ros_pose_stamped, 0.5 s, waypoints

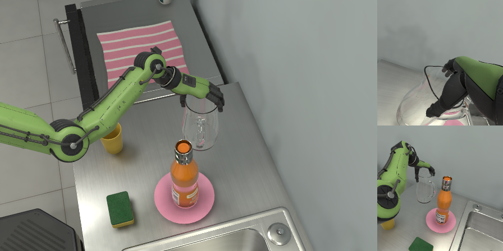R 565 -560 195, 8 -11 -99, 45 -88 14, 95, tips 17 -1 125, 21 111 119, 4 107 124, -13 108 121. Camera -133 -930 1232, 49 29 -82, 49 -87 -1
pose: {position: {x: 0.5650, y: -0.5598, z: 0.1950}, orientation: {x: 0.970, y: 0.232, z: 0.024, w: 0.065}}
gripper: {position: 0.0947}
thumb: {thumb_x: 0.0166, thumb_y: -0.0008, thumb_z: 0.1255}
index: {index_x: 0.0211, index_y: 0.1110, index_z: 0.1193}
middle: {middle_x: 0.0037, middle_y: 0.1068, middle_z: 0.1242}
ring: {ring_x: -0.0129, ring_y: 0.1076, ring_z: 0.1208}

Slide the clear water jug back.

pose: {position: {x: 0.5660, y: -0.5576, z: 0.2019}, orientation: {x: 0.969, y: 0.236, z: 0.021, w: 0.067}}
gripper: {position: 0.0800}
thumb: {thumb_x: 0.0141, thumb_y: 0.0219, thumb_z: 0.1264}
index: {index_x: 0.0202, index_y: 0.0994, index_z: 0.1231}
middle: {middle_x: 0.0038, middle_y: 0.0976, middle_z: 0.1251}
ring: {ring_x: -0.0119, ring_y: 0.1064, ring_z: 0.1213}
